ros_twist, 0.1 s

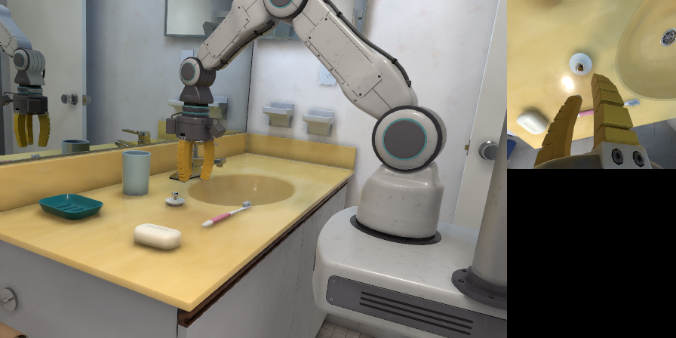R 520 -72 810, 0 0 -100, -12 -99 0, 35. Camera 71 683 1022, 36 -91 -20, -92 -38 9

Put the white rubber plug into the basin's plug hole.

twist: {linear: {x: 0.065, y: 0.009, z: -0.024}, angular: {x: 0.00, y: 0.03, z: -0.22}}
gripper: {position: 0.034}
